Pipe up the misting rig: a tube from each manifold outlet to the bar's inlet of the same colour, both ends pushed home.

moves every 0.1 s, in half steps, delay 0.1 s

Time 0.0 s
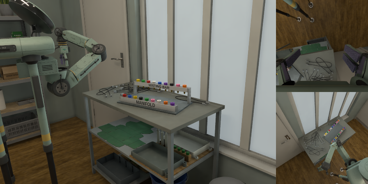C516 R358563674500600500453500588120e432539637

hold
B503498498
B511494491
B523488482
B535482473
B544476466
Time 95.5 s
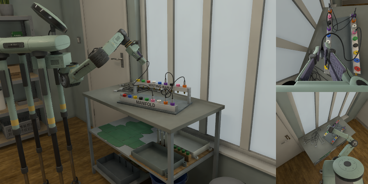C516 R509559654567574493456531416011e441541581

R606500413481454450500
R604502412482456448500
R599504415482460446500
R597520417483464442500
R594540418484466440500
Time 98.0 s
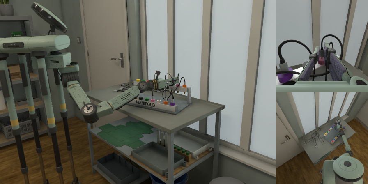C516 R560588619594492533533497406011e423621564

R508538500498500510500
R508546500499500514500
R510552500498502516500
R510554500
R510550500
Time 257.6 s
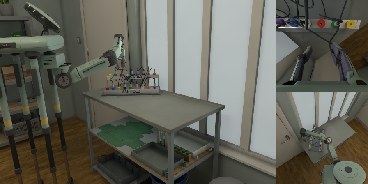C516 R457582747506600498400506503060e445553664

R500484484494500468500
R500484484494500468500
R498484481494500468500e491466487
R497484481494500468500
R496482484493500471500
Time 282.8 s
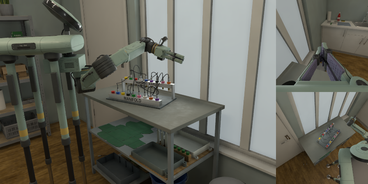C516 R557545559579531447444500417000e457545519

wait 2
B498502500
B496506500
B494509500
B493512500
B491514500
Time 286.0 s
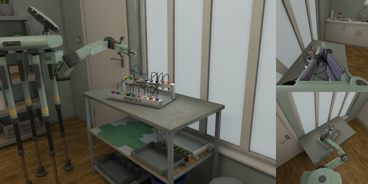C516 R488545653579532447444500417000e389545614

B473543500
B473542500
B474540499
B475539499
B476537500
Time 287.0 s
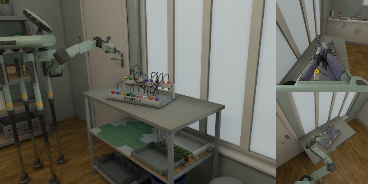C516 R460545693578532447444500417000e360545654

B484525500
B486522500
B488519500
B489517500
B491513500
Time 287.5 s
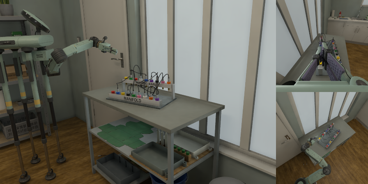C516 R451545705578532447444500417000e352545666

B493510500
B495508500
B497505500
hold
hold
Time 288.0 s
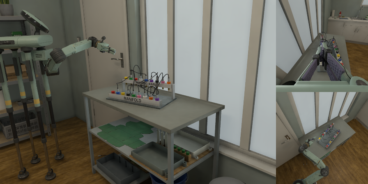C516 R447545711579532447444500417000e348545671

hold
hold
hold
R500524500499500498500
R500550500497502495500
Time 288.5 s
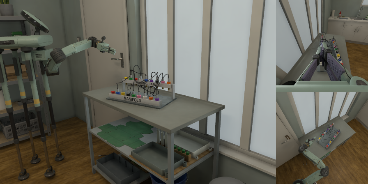C516 R447546710579531447444500417000e348545671

R500572500495502495500
R500580502494502492500
R498590501494502492500
R500596502494504490500
R504604499494504490500
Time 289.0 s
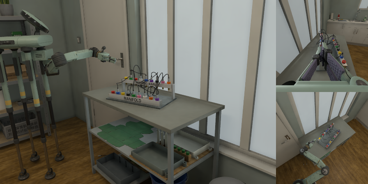C516 R447566710579523444442500418000e350552669

R509602496494504490500
R513602491494502492500e522540503
R517600490494502492500
R519594488494504492500
R519586488494502492500
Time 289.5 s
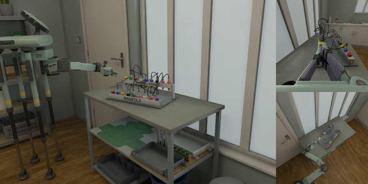C516 R451595708579512440439500421000e358566670

R517574488496502493500
R513558491497502495500
R507534496
hold
R500500500500500500500
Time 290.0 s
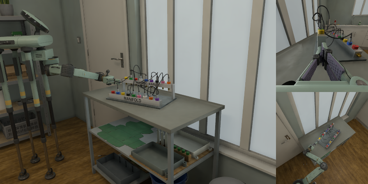C516 R454608706578507438438500421000e361574671

hold
R500500500
hold
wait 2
R510500492
R522500485
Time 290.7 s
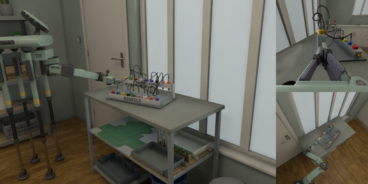C516 R454608706579507438438500421000e361574671

R525498481
R520500486
R515500487
R515500487
R514500485
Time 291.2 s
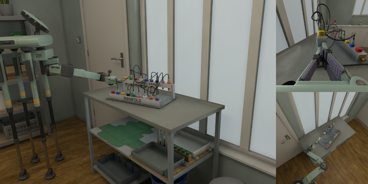C516 R459608703578507438438500421000e361574671

R521500481
R529500472
R538500464
R542500455
R546500447501504502500
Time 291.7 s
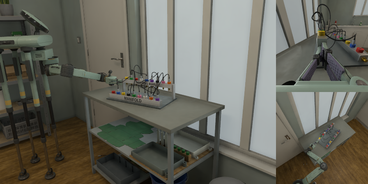C516 R460608702579506439439500421000e361575671

R550498440
R502506499502500500500 B500500500
hold
hold
hold
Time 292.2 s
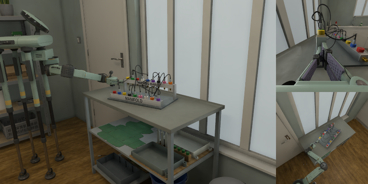C516 R462609701579505439439501421000e361575671

hold
R505498495
R508498494
R511496488
R516494485
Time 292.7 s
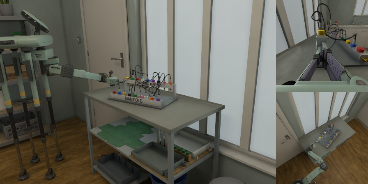C516 R462609701579506439439501421000e361575671

R518492484
R521490481
hold
hold
hold
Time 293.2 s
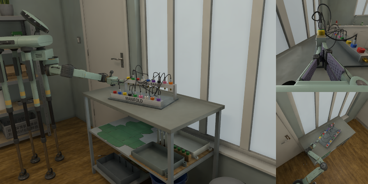C516 R463608701580506440440501420000e361575671

hold
R516490477
R521490474
R524488469
R525488465
R528488462
R529488458
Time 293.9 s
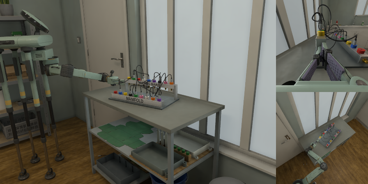C516 R465607700580506441441501420000e360575671

R529490456
R530490452
R531490450500506500500
R532492446
R534494445
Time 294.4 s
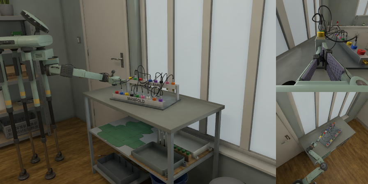C516 R468607698580505441441500419000e360575671

R535494443
R533494442
R533496440
R533496440
R533496440
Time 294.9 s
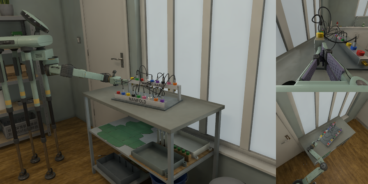C516 R471606695581504441441500419000e360575671

R531498442
R503504497500500500500
hold
hold
hold
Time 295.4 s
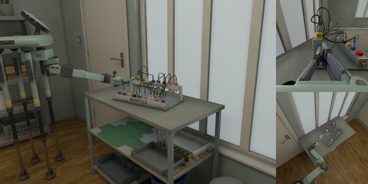C516 R472607692581503441441500419000e360575670

hold
R490498508502500500514
R483498519502502500500
R491502520500512500500
R505506520500524500500
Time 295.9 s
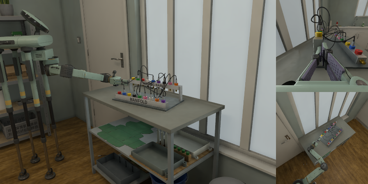C516 R470607694580504440440501420002e360575671

R514508518500530502500
R514504518500530502500
R514504518500532500500
R514504518500532500500
R514506520500532500500
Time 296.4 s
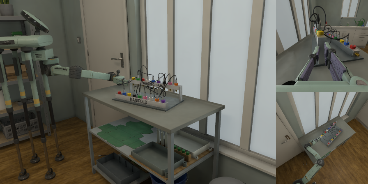C516 R473608699563504422422500437014e374581684

R513504515500528500500
R512504501500518500500
R512502486
R508500483
R507498489
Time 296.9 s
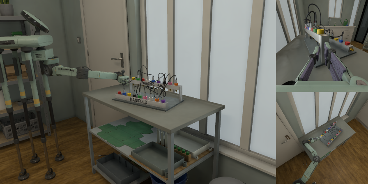C516 R477609700546505411411500454014e383585697

R503500495
hold
R500500500
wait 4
R500498502
hold
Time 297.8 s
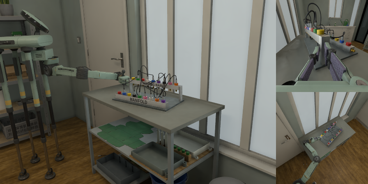C516 R477609699546505411411500454014e382585696

hold
hold
R504502493
R508500485
R509498482
R512498478
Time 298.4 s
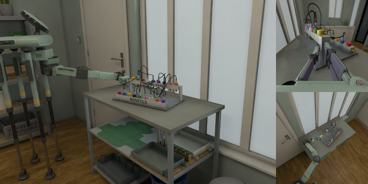C516 R478609699546504411411500454014e382585696

R515496473
R518494467
R520492462
R521492458
R521490456
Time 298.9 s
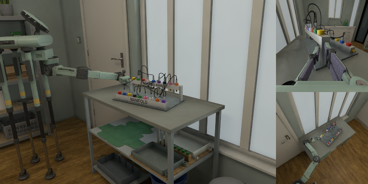C516 R479609698546504411411500454014e383585697

R520488451e493486486
R521488449e490484483
R521488448
R522488446
R520488443
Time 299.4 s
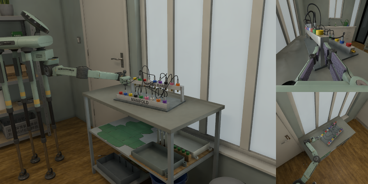C516 R481609696546504412411500454014e382584696

R521488441500502502497
R519488441
R519488439
R518488436
R518488436
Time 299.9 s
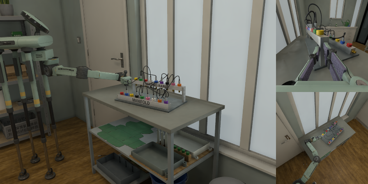C516 R483609693547504412412500453014e382584696

R518488436
R518488436
R518488436
R516488436
R516488434502502500500
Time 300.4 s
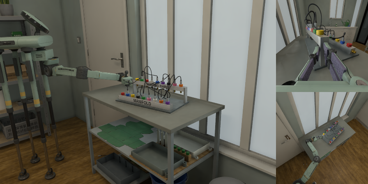C516 R485609690547503412412500453014e382585696

R518488434
R518488434
R518488434
R516488434
R516488434
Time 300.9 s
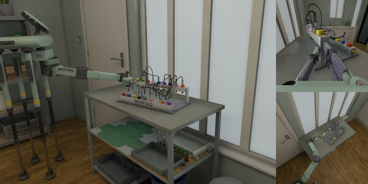C516 R487609686547504412412501453014e382585695

R516488434
R516488434
R513488439
R512488443
hold
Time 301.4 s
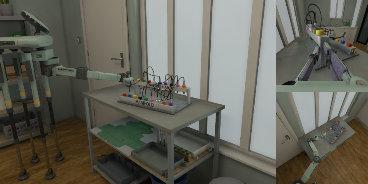C516 R489609683547503412412501453014e382585695

hold
hold
hold
hold
hold
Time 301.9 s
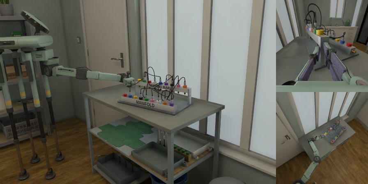C516 R489609680547504412412500453013e382585695

hold
R501488469
R500490484
R495494503
R487496526
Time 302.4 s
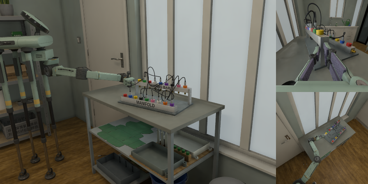C516 R490609680547504412412500453013e382585695

R477500550e506494510
R468494572e507486512
R460480581500500502532
R451464574503498505500
R446452567506494510500
